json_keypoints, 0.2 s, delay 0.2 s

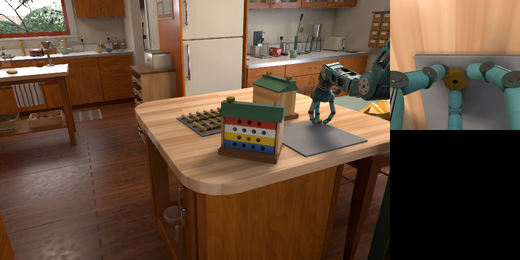R -78 -468 936, 0 0 -100, 49 87 0, 32, tips 0 -23 152, 22 13 152, -21 12 152. Base. Camera 886 432 1377, -34 -87 -37, -92 38 -3
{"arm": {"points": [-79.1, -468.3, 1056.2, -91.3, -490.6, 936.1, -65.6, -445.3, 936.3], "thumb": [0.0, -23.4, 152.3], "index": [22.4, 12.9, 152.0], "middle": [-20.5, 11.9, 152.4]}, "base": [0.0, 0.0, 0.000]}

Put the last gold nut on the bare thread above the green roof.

{"arm": {"points": [-79.1, -468.3, 1054.7, -86.0, -481.1, 934.7, -71.2, -455.0, 934.8], "thumb": [0.0, -11.9, 147.3], "index": [7.7, 4.4, 146.1], "middle": [-6.1, 3.1, 145.5]}, "base": [-0.2, 0.0, 0.000]}
